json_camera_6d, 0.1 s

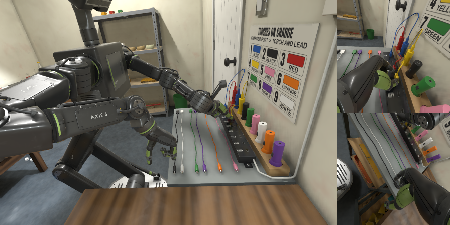R -23 161 581, -5 95 31, 93 -7 37, 48, tips 15 3 124, 15 90 125, 6 44 75, -10 40 66, -21 39 60. L 279 14 770, 79 54 27, 3 41 -91, 4, tips 14 -34 124, 16 -60 126, 7 -45 64, -10 -43 56, -22 -42 51. Base. Camera 1241, -11 -89 -44
{"right": {"position": [-0.023, 0.161, 0.581], "rotation": [-0.370, -0.307, 0.877, 0.928, -0.072, 0.367], "gripper": 0.048, "thumb": [0.015, 0.003, 0.124], "index": [0.015, 0.090, 0.125], "middle": [0.006, 0.044, 0.075], "ring": [-0.010, 0.040, 0.066], "little": [-0.021, 0.039, 0.060]}, "left": {"position": [0.279, 0.014, 0.770], "rotation": [0.608, -0.731, -0.311, 0.029, 0.411, -0.911], "gripper": 0.004, "thumb": [0.014, -0.034, 0.124], "index": [0.016, -0.060, 0.126], "middle": [0.007, -0.045, 0.064], "ring": [-0.010, -0.043, 0.056], "little": [-0.022, -0.042, 0.051]}, "base": [0.000, 0.000, 0.000]}

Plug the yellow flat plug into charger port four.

{"right": {"position": [-0.023, 0.161, 0.581], "rotation": [-0.370, -0.307, 0.877, 0.928, -0.072, 0.367], "gripper": 0.049, "thumb": [0.015, 0.003, 0.124], "index": [0.014, 0.090, 0.126], "middle": [0.006, 0.044, 0.075], "ring": [-0.010, 0.040, 0.067], "little": [-0.020, 0.039, 0.059]}, "left": {"position": [0.280, 0.016, 0.769], "rotation": [0.614, -0.716, -0.332, 0.033, 0.444, -0.895], "gripper": 0.000, "thumb": [0.015, -0.050, 0.119], "index": [0.018, -0.044, 0.121], "middle": [0.007, -0.045, 0.063], "ring": [-0.010, -0.043, 0.056], "little": [-0.022, -0.042, 0.052]}, "base": [0.000, 0.000, 0.000]}
